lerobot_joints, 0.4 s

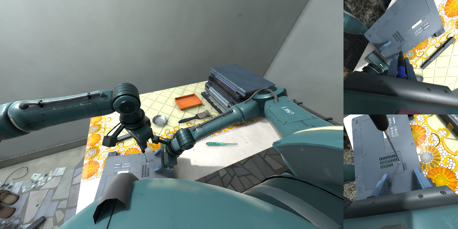R joints 71 43 -113 120 47 -33 17, 342 -41 39, 15 56 -82, 97 -25 1, 66. L joints 86 16 -90 109 87 -90 -151, 357 -3 191, 0 0 -100, 90 44 0, 17. Torso joints 382. Base. Head -20 45. Camera 105 -28 572, 67 -24 -71, -34 -94 0
{"right_j1.pos": 71.3, "right_j2.pos": 43.2, "right_j3.pos": -113.0, "right_j4.pos": 119.5, "right_j5.pos": 47.2, "right_j6.pos": -33.3, "right_j7.pos": 17.3, "right_grip.pos": 60, "left_j1.pos": 86.5, "left_j2.pos": 16.5, "left_j3.pos": -89.9, "left_j4.pos": 109.3, "left_j5.pos": 86.6, "left_j6.pos": -90.4, "left_j7.pos": -151.4, "left_grip.pos": 15, "t1.pos": 382.0, "forward.pos": 0.0, "left.pos": 0.0, "turn_left.pos": 0.0, "pan.pos": -20.1, "tilt.pos": 44.9}

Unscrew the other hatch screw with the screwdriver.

{"right_j1.pos": 70.9, "right_j2.pos": 43.0, "right_j3.pos": -112.9, "right_j4.pos": 119.2, "right_j5.pos": 46.5, "right_j6.pos": -33.6, "right_j7.pos": 17.6, "right_grip.pos": 60, "left_j1.pos": 86.1, "left_j2.pos": 16.4, "left_j3.pos": -90.3, "left_j4.pos": 109.2, "left_j5.pos": 86.0, "left_j6.pos": -90.1, "left_j7.pos": -154.2, "left_grip.pos": 0, "t1.pos": 381.7, "forward.pos": -0.1, "left.pos": 0.0, "turn_left.pos": 0.0, "pan.pos": -20.1, "tilt.pos": 44.9}
